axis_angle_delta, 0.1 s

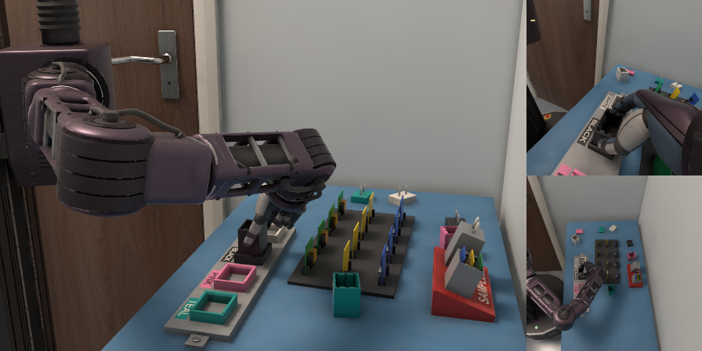R 343 -195 51, -45 19 -87, 38 92 1, 39, tips 13 12 105, 19 63 105, 5 64 105, -9 36 47, -18 35 43. Base. Camera 262 -1033 400, 11 95 -29, 99 -12 -2

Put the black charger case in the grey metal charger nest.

position: 0.0 0.0 -1.0; rotation: -0.06 -0.96 -0.28 0.1; gripper: 2.4; thumb: 0.2 2.4 -0.6; index: 0.0 -1.2 -0.2; middle: 0.0 -1.1 -0.3; ring: 0.0 0.0 0.0; little: 0.0 0.0 0.0
